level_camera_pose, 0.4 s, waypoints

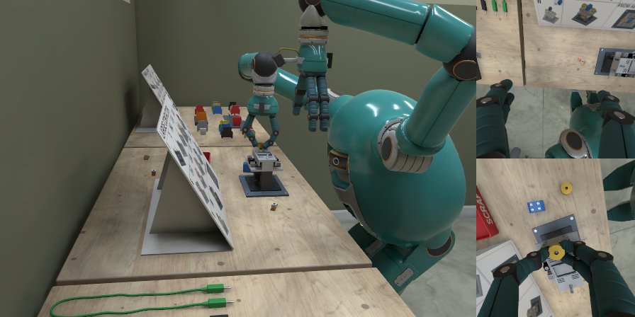R 79 321 1107, 0 100 0, 99 0 -15, 15, tips 0 -17 144, 12 15 146, -12 15 146. L 152 169 798, 0 100 0, -14 0 99, 126, tips 0 75 145, 12 -74 147, -12 -74 147. Base. Camera 443, 1 32 95, 100 -3 0
R520580527500600500599500485015t500500500i500500500m500500500 L538542449500600500486500599126t500500500i500500500m500500500 B500500500

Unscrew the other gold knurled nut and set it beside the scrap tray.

R520580526500600501574499567000t500519491i500481492m500484493
